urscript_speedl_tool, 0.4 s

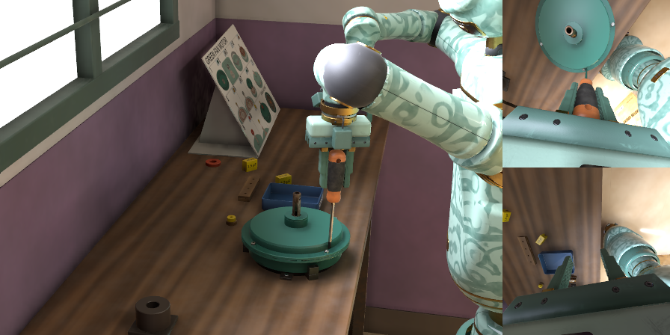R 250 610 1856, 0 100 0, 100 0 -4, 52. L 163 601 1443, -1 100 -1, 99 1 12, 31. Base. Camera 801, 0 37 93, 100 -1 0

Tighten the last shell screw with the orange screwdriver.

speedl(in_tool([0.000, 0.000, 0.000, 0.00, 0.00, 0.00]), a=5) # right
rq_move(134) # right
speedl(in_tool([0.004, -0.014, 0.004, 0.00, 0.00, -2.24]), a=5) # left
rq_move(203) # left
set_base([0.000, 0.000, 0.000])
